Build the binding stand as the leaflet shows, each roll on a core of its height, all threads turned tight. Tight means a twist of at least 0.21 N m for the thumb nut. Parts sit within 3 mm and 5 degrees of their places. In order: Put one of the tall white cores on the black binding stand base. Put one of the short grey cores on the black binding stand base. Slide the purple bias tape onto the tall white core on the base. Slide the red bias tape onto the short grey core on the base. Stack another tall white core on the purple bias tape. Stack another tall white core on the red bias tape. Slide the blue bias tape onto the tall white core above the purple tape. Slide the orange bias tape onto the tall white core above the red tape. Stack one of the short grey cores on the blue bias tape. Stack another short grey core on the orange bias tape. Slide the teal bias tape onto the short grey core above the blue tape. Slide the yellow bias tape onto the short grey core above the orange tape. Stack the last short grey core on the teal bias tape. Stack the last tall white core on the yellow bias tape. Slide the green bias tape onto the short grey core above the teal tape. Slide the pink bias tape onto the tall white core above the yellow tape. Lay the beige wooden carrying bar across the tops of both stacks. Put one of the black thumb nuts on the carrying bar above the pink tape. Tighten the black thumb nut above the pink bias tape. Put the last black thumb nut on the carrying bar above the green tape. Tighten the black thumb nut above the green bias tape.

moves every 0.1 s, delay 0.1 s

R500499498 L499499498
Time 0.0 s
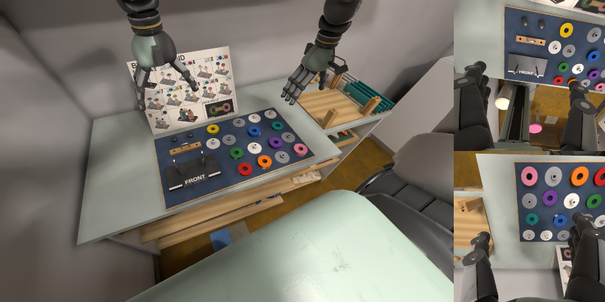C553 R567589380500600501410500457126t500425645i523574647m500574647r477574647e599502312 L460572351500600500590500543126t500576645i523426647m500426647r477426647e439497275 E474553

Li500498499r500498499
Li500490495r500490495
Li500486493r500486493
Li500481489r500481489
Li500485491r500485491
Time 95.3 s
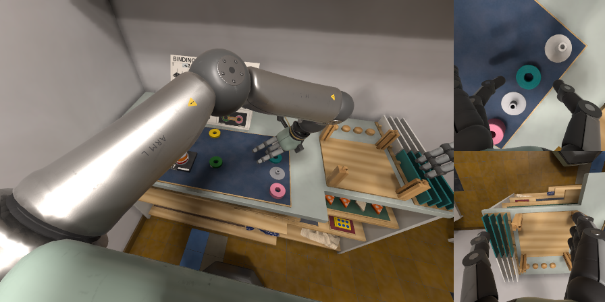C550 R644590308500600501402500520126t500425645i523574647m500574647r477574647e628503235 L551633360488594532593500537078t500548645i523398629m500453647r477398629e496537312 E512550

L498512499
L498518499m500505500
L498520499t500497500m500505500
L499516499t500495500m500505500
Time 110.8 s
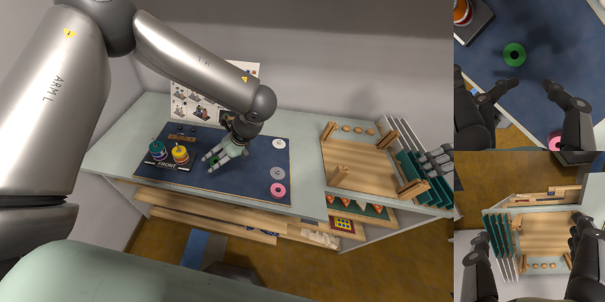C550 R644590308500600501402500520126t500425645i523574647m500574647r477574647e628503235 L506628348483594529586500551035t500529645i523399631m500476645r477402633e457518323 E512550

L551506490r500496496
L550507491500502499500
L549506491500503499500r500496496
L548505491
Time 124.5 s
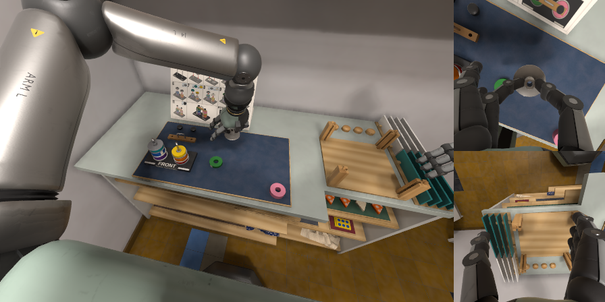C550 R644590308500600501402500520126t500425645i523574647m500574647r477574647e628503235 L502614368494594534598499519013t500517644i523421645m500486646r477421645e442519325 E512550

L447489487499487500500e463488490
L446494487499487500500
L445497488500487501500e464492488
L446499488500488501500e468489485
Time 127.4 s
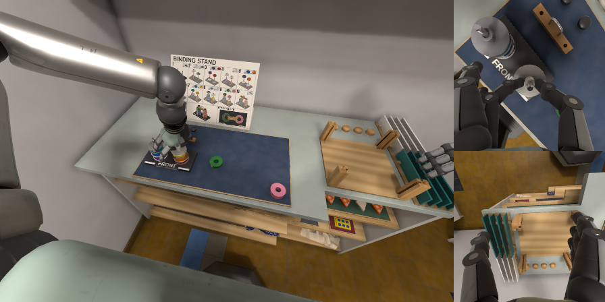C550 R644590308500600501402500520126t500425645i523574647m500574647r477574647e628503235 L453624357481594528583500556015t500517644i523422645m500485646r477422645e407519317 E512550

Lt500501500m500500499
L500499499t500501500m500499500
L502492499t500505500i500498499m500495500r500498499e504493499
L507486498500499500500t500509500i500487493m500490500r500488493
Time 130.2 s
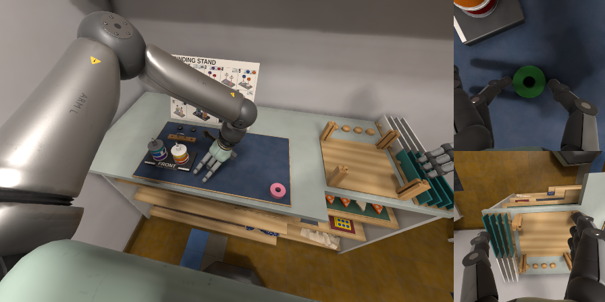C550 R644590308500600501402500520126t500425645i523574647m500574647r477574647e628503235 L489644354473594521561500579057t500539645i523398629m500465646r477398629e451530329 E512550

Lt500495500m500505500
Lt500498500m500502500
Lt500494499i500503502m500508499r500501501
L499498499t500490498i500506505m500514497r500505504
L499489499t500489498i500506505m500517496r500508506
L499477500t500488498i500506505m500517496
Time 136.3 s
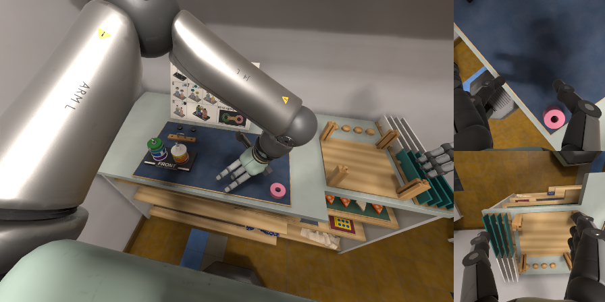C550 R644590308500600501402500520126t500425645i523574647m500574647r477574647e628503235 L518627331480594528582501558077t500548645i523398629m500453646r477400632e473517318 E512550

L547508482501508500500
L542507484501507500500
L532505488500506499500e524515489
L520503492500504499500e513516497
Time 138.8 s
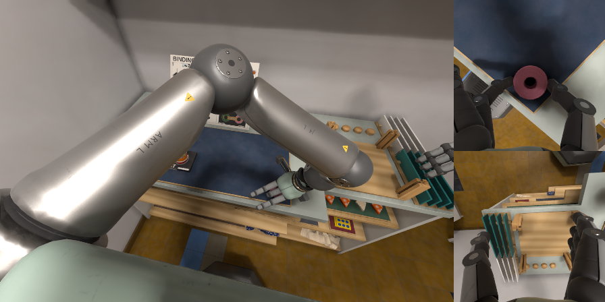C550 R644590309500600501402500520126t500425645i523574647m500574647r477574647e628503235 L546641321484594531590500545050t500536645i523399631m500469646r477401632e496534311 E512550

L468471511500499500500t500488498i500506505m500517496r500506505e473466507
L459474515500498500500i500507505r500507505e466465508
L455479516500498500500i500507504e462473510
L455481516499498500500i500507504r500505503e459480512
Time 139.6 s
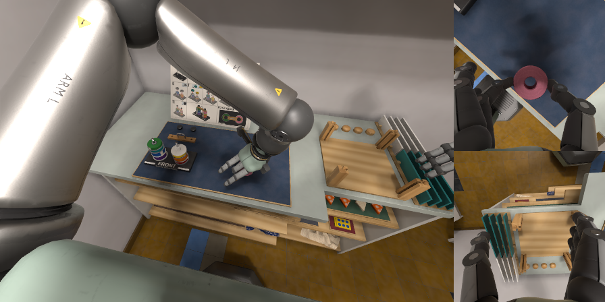C550 R644590308500600501402500520126t500425645i523574647m500574647r477574647e628503235 L513622333484594530588499548049t500536645i523416642m500469646r477414642e465512319 E512550

L455482516500498500500
L454483517500498500500r500503501e455488497
L453485518500498500500r500503501e455491495
L452489518500497500500e455496495
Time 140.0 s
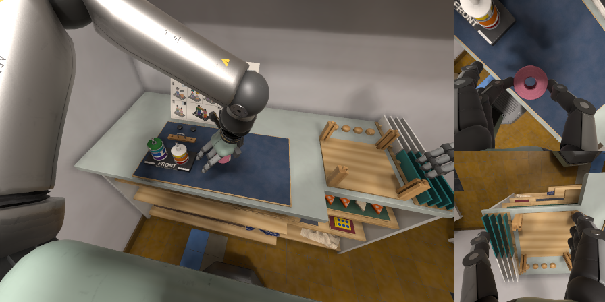C550 R644590308500600501402500520126t500425645i523574647m500574647r477574647e628503235 L494615341483594529586500551049t500536645i523423645m500469646r477420644e444506319 E512550

L452494517e458499494
L452496518500498500500
L452498517500498500500
L454499517501498501500
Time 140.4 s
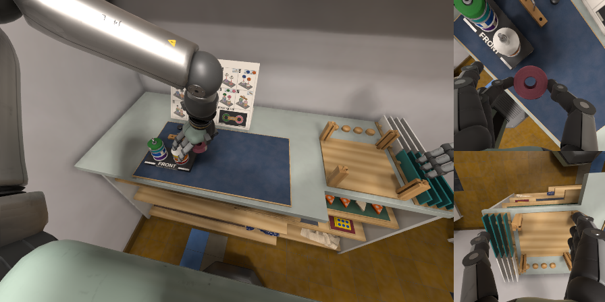C550 R644590308500600501402500520126t500425645i523574647m500574647r477574647e628503235 L473611349482594528584500554049t500536645i523423645m500469646r477422644e424505316 E512550

L458500515500498501500
L469499511500498500500
L480499507
L490499503
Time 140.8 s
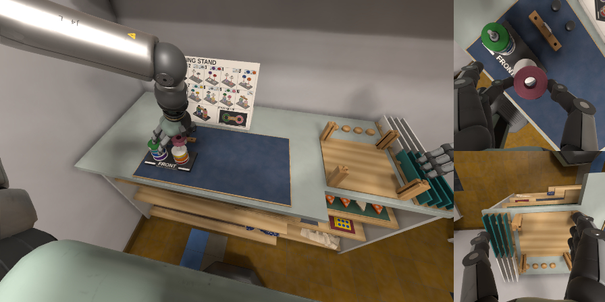C550 R644590308500600501402500520126t500425645i523574647m500574647r477574647e629503235 L456611356481594528583500556049t500536645i523423645m500469646r477422644e409508312 E512550

L497499500
hold
hold
L499507498
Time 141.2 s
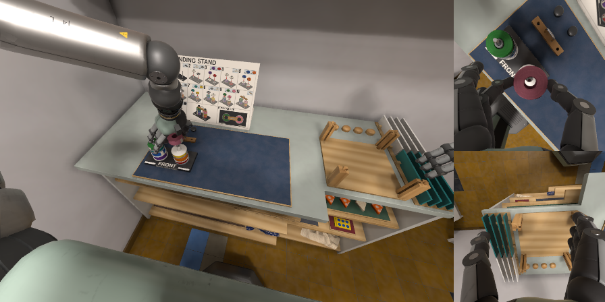C550 R644590308500600501402500520126t500425645i523574647m500574647r477574647e628503235 L453611357481594528583500556049t500536645i523423645m500469646r477422644e407509311 E512550

L498515498
L498518498
L499517499
L500516499
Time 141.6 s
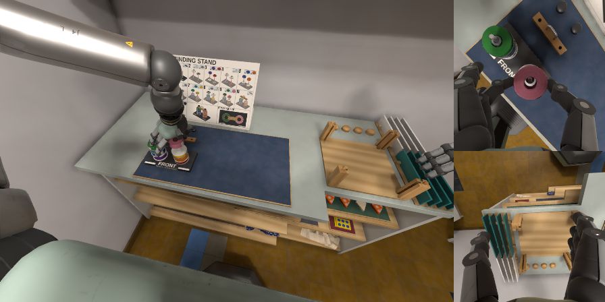C550 R644590308500600501402500520126t500425645i523574647m500574647r477574647e629503235 L453617357481594528583500556049t500536645i523423645m500469646r477422644e407512313 E512550

L500515499
L499512499
L499509499
L499504499
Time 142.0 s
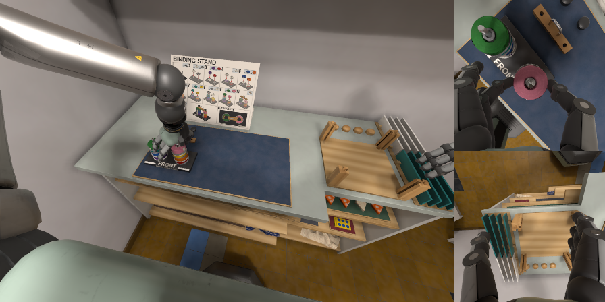C550 R644590308500600501402500520126t500425645i523574647m500574647r477574647e628503235 L453623357481594528583500556049t500536645i523423645m500469646r477422644e408515316 E512550

hold
hold
Lt500491499m500513498
Lt500497500m500504500
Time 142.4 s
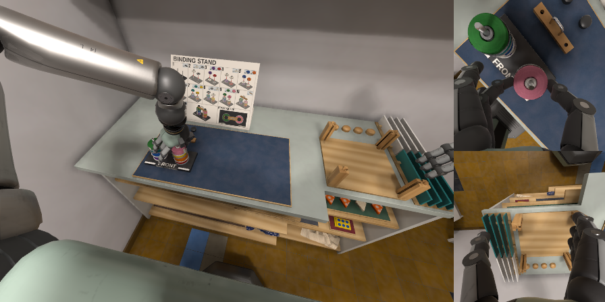C550 R644590308500600501402500520126t500425645i523574647m500574647r477574647e628503235 L453625357481594528583500556049t500536645i523423645m500469646r477422644e408516316 E512550

L499499500t500501500m500500499
Lm500500499
L499499499t500501500m500500499
L499498499t500501500m500499500
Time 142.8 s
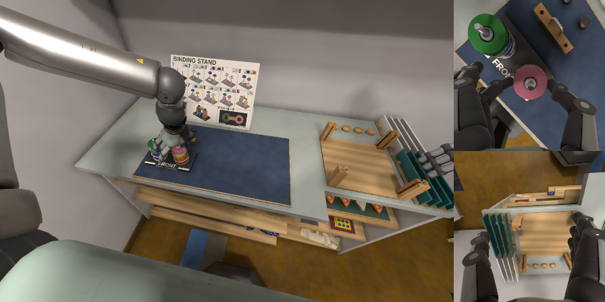C550 R644590308500600501402500520126t500425645i523574647m500574647r477574647e628503235 L453624357481594528583500556052t500538645i523423645m500467646r477422644e408516316 E512550

L499491499t500503500i500498499m500497501r500498499
L499484499t500507500i500490495m500491501r500491496
L499482499t500507500i500487493m500491500r500484491
L499485499t500505500i500483490r500484490
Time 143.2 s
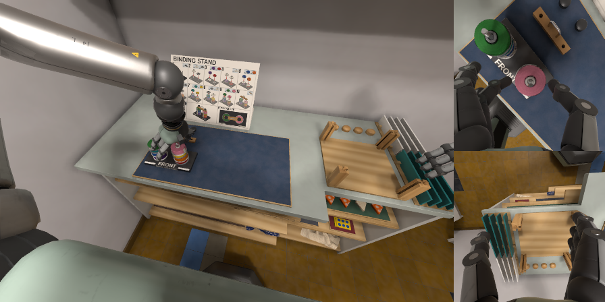C550 R644590308500600501402500520126t500425645i523574647m500574647r477574647e628503235 L453620357481594528583500556062t500541645i523417642m500462647r477416642e407514315 E512550

L500491499t500502500i500486491r500487491
Li500489492m500499500r500491493
Li500493495r500494495
hold
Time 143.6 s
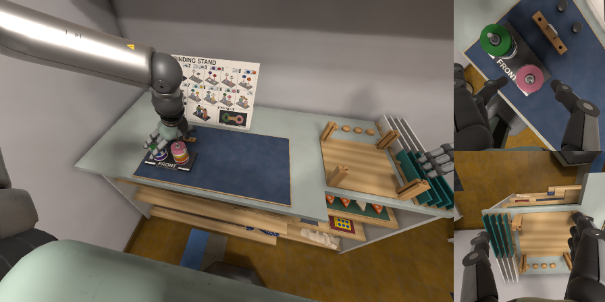C550 R644590308500600501402500520126t500425645i523574647m500574647r477574647e628503235 L453617357481594528583500556069t500544645i523401632m500458646r477400632e407512313 E512550

L498499499500499500500t500498500i500498498m500502500r500498498
L498495503500496500500t500495500i500499499m500506500
L498492507500491500500t500491500m500509500
L499493510500481499500t500489500m500511500
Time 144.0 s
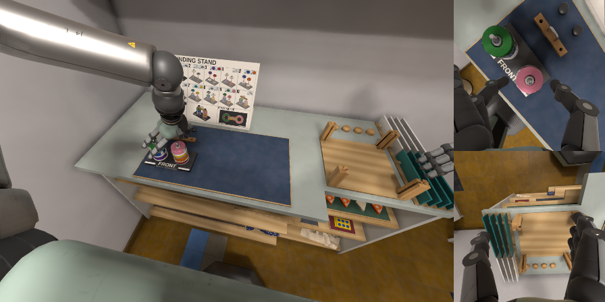C550 R644590308500600501402500520126t500425645i523574647m500574647r477574647e629503235 L453616358479594527580500560063t500542645i523398629m500461646r477398629e407512314 E512550

L498496511499471499500t500488500m500511500
L498498513499467499500t500488500m500511500
L498499513499467499500t500498500m500503500e524504511
L497500513499467499500t500494499i500503503m500509498r500502502e526498508
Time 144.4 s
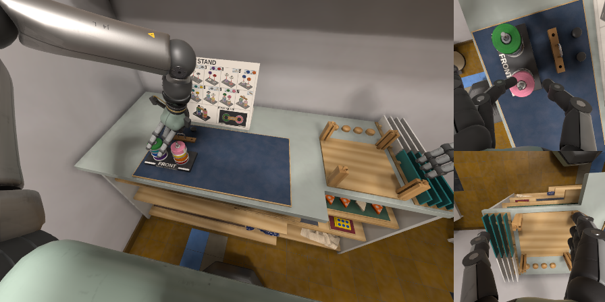C550 R644590308500600501402500520126t500425645i523574647m500574647r477574647e628503235 L452614363472595515547500588038t500529645i523397629m500474647r477398629e414513317 E512550

L497499513500467498500t500497500i500500501m500502500r500499500e524501508
L497499513500466498500t500498500e520507509
L496500512500466499500t500495499i500501500m500506499r500502501e521506508
L496499513501467499500t500499500i500499499m500501500r500501500e520506507
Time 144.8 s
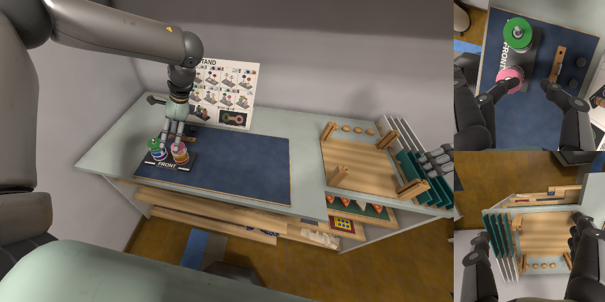C550 R644590308500600501402500520126t500425645i523574647m500574647r477574647e628503235 L451614369470595499497500600032t500527645i523399630m500477646r477397629e424514321 E512550

L496499513501468499500t500498500m500502500e516511508
L496499512500467498500m500498501r500498499e517510507
L496500512501467498500i500497497r500500501e516510507
L496499513501467499500r500499500e514514507
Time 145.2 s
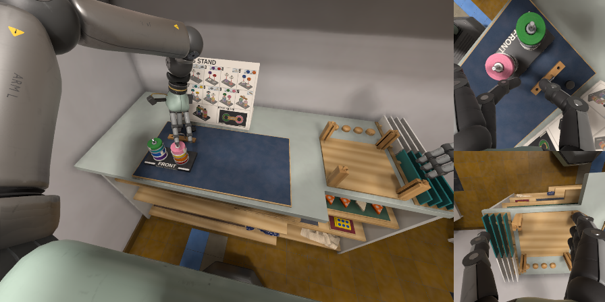C550 R644590308500600501402500520126t500425645i523574647m500574647r477574647e628503235 L450614374476596485449500586028t500525645i523399631m500479646r477397629e431517323 E512550

L495500512501467499500e513514507
L495500512501467499500i500496497e512513506
L495499512501467499500e511513505
L496500511502467499500i500498498e508513506
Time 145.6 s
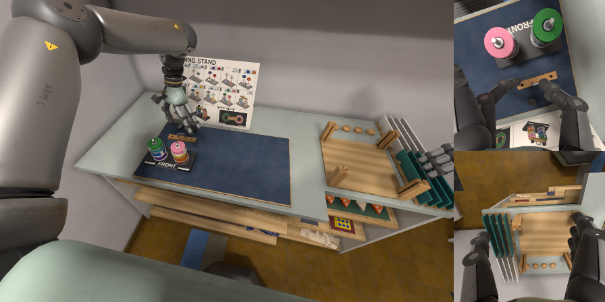C550 R644590308500600501402500520126t500425645i523574647m500574647r477574647e628503235 L448614380487597477413500550028t500524645i523398630m500478647r477398630e436522326 E512550

L496501511502467500500e504516505
L495502511502467500500e502516505
L495505509501467499500e498513504
L495506508501467499500e492509502
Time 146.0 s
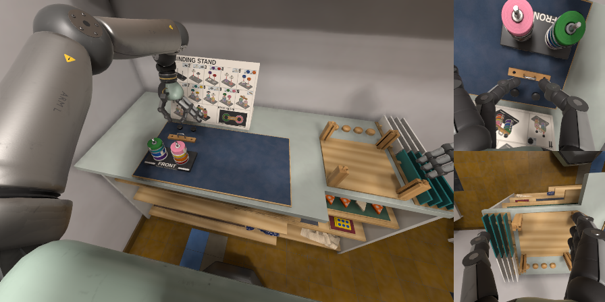C550 R644590308500600501402500520126t500425645i523574647m500574647r477574647e628503235 L447615385500597476400500500028t500524645i523397629m500478647r477398630e437527328 E512550

L496508507502467500500e487510502
L497509505502467501500
L497510503502466501500
L498511501501467500500
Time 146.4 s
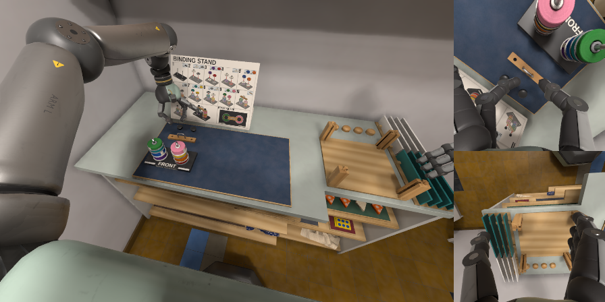C550 R644590308500600501402500520126t500425645i523574647m500574647r477574647e628503235 L446619389510598481413499451028t500524645i523397629m500478647r477398630e430531328 E512550

L498511500501467500500e473509496
L498512499501467501500e471505493
L499511498501467501500
L500511498501468501500
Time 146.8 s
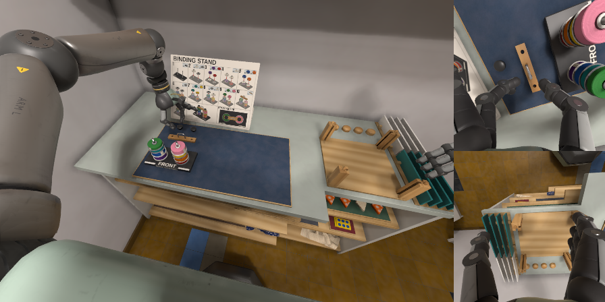C550 R644590308500600501402500520126t500425645i523574647m500574647r477574647e629503235 L446625390517598491453499412028t500524645i523397629m500478647r477398630e414536325 E512550

L499510499501471501500
L499506499501482500500
hold
L500499499500499500500
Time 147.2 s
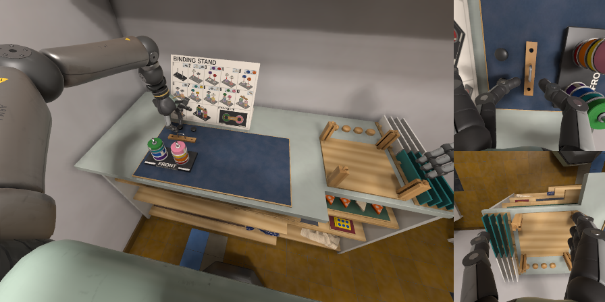C550 R644590308500600501402500520126t500425645i523574647m500574647r477574647e629503235 L446628390518598496479500402028t500524645i523397629m500478647r477398630e408539324 E512550

hold
hold
L499506498t500499500m500502500r500499499
L499513498t500495500m500505500
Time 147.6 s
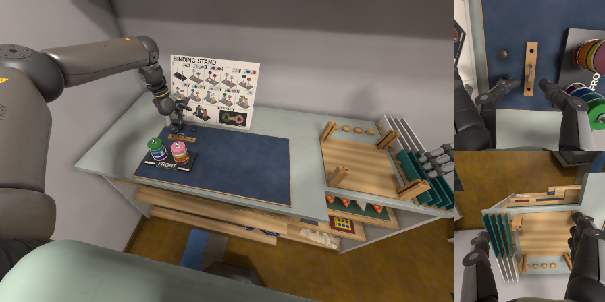C550 R644590308500600501402500520126t500425645i523574647m500574647r477574647e629503235 L446629390518598496480500402028t500524645i523397629m500478647r477398630e408539324 E512550

L499519498
L499522499t500495500m500505500r500499499
L500518499t500495500m500505500
L500512499t500495500m500505500
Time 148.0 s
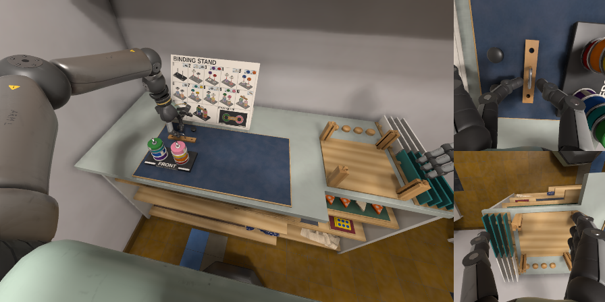C550 R644590308500600501402500520126t500425645i523574647m500574647r477574647e629503235 L446637389517598496480500402018t500519645i523397629m500483647r477399630e408544324 E512550

L500507499t500496500m500505500
L499503499t500496500m500505500
L499501499t500496500m500505500
L499501499t500496500m500505500
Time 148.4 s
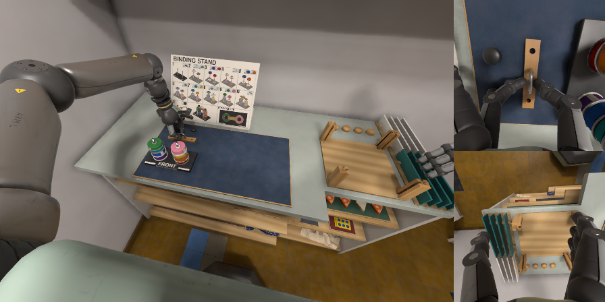C550 R644590308500600501402500520126t500425645i523574647m500574647r477574647e629503235 L446640389518598496480500402007t500514645i523397629m500489647r477399631e409546325 E512550

Lt500496500m500505500
Lt500496500m500505500
L500500498t500496500m500503500
L500498498t500495500
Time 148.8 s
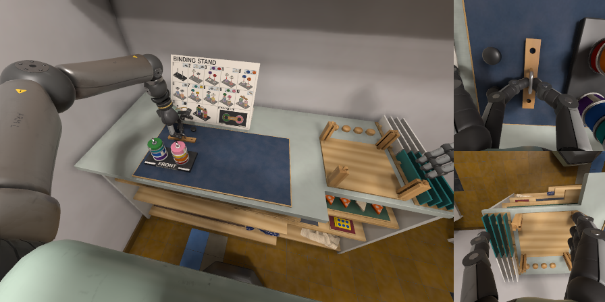C550 R644590308500600501402500520126t500425645i523574647m500574647r477574647e629503235 L446641389518598496480500402000t500510645i523397629m500494647r477399631e409546325 E512550

L499490498t500498499m500504498
L499480497t500497498i500504503m500507497r500501500
L498469491t500495498i500506505m500510496r500502501e492481494
L497461483t500492497i500506505m500514494r500504503
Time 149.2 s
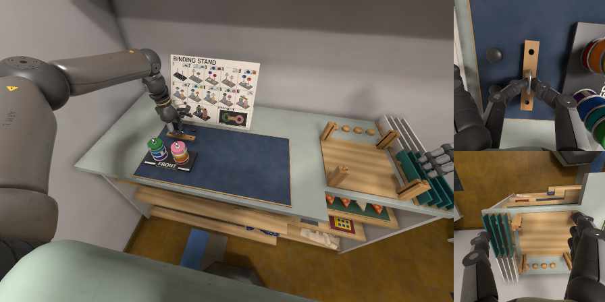C550 R644590308500600501402500520126t500425645i523574647m500574647r477574647e629503235 L446635389518598496480500402000t500508644i523400631m500497646r477401632e407544324 E512550

L495458476t500495498i500506505m500508496r500504503e480476485
L494460472t500496498i500506505m500507497r500503502e480475483
L493462469t500495498i500507505m500508496r500501501e480473480
L493465466t500494497i500507504m500510495r500501500e480477479
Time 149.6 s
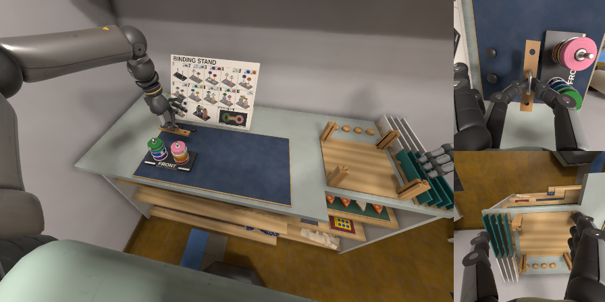C550 R644590308500600501402500520126t500425645i523574647m500574647r477574647e629503235 L444617378518598497480501402000t500507644i523406637m500498646r477410639e398533317 E512550

L493474464t500493497i500506504m500512494e478487479
L493484465t500492496i500507504m500513493r500501500e480492480
L494492471t500491496i500507504m500515492r500506503e486493484
L496498480t500493497i500505502m500512494r500507504e491496490
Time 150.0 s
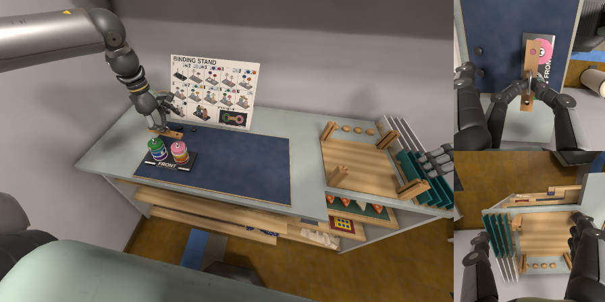C550 R644590308500600501402500520126t500425645i523574647m500574647r477574647e629503235 L441607364518598497480501402000t500507644i523415642m500499646r477411640e387526306 E512550

L498500490t500494497i500504502m500511494r500507504
Lt500497499i500503501m500506497r500506503
Li500501500r500502501
Li500498499m500505497r500499499
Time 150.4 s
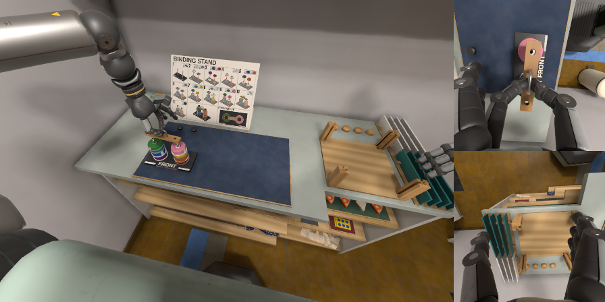C550 R644590308500600500402500520126t500425645i523574647m500574647r477574647e629503235 L441608360518598496480500402000t500507644i523420644m500498646r477420644e384525303 E512550

Li500496498r500497498
L499501499500499500500
L499503499500498500500i500498499r500498499
L499504499500497500500
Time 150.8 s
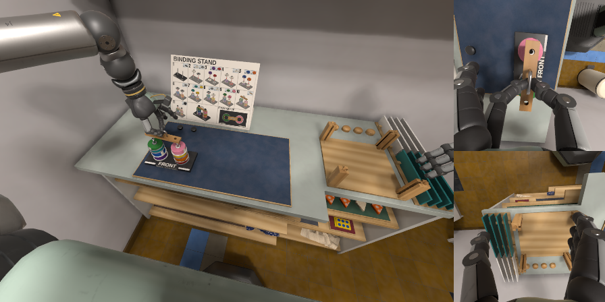C550 R644590308500600501402500520126t500425645i523574647m500574647r477574647e629503235 L440608360518598496481500402000t500508644i523417643m500497646r477417642e384526303 E512550

L499504499500497500500m500507497
L499505498
L499506498i500499500
L499507499
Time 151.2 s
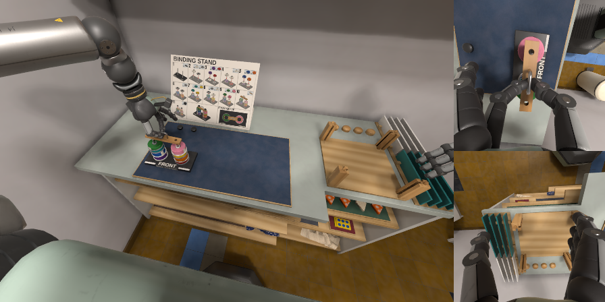C550 R644590308500600501402500520126t500425645i523574647m500574647r477574647e629503235 L440611360518598497484500401000t500507644i523416642m500498646r477416642e384527303 E512550

L499507499
L499507499
L499506499i500500499
L499506499m500506497
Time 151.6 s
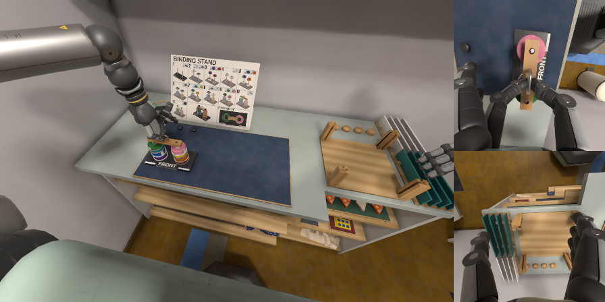C550 R644590308500600501402500520126t500425645i523574647m500574647r477574647e629503235 L440614360518598497484500401000t500507644i523416642m500498646r477416642e383528304 E512550

L499507500m500507497
L499507500
L499506499
Li500500501m500506497
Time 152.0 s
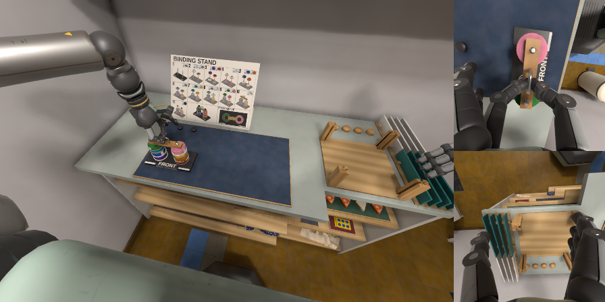C550 R644590308500600501402500520126t500425645i523574647m500574647r477574647e629503235 L440617360518598497484500401000t500508645i523416641m500497647r477416642e383530304 E512550

L499500499t500495498i500501501m500508496
L499500499i500503502m500510495r500502501
Lt500494497i500504502r500504502
Li500504502
Lt500502499i500497498m500501497r500497498
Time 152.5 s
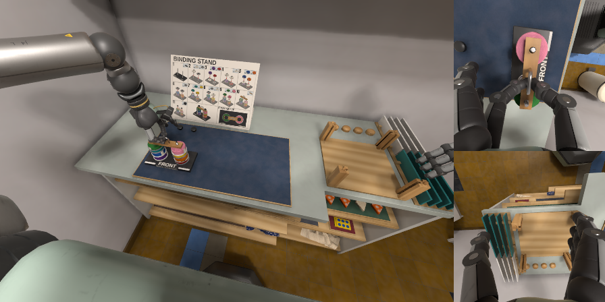C550 R644590308500600501402500520126t500425645i523574647m500574647r477574647e629503235 L440618360518598497484500401000t500508645i523418643m500496647r477419643e383530304 E512550

L499499499t500516501i500486492m500484500r500487492
Lt500525500i500483489m500473500r500482489
L500499499t500523501i500486490m500474501r500483489
Lt500515500i500495496
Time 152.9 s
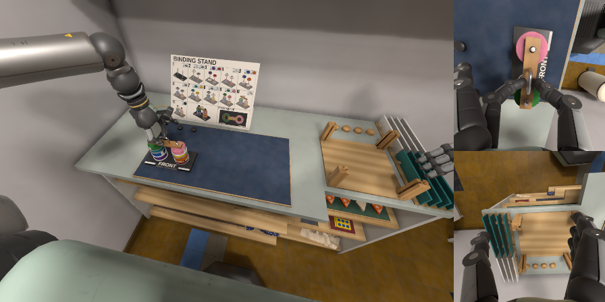C550 R644590308500600501402500520126t500425645i523574647m500574647r477574647e629503235 L439618360518598497484500401019t500520645i523406636m500483647r477408637e383530304 E512550

L500499499i500496497r500496496
Li500496497
L500497499i500496496r500497497
L500488499r500498498
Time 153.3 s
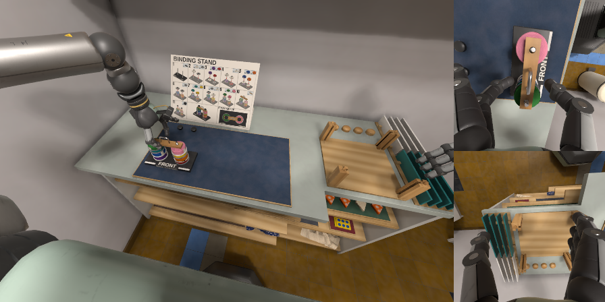C550 R644590308500600501402500520126t500425645i523574647m500574647r477574647e629503235 L440618360518598497484500401050t500534645i523401632m500467647r477401632e383530304 E512550

L500477500
L502469505500501500500e508484501
L505468511500504500500i500499499
L510483522501514502500r500497498
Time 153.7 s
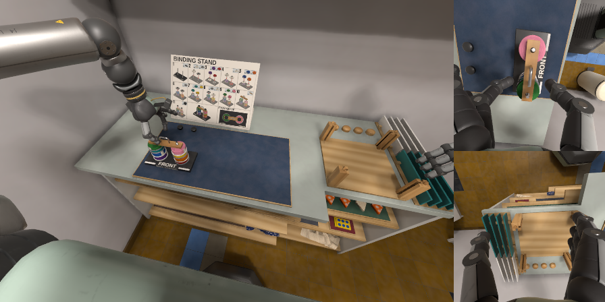C550 R645590308500600501402500520126t500425645i523574647m500574647r477574647e629503235 L440609361518598497483500401050t500535645i523398630m500467647r477402633e384526304 E512550

L514502530501525504500
L516516535501531504500r500496496
L517523535502533504500e553500531
L515526532504534503500e552503527
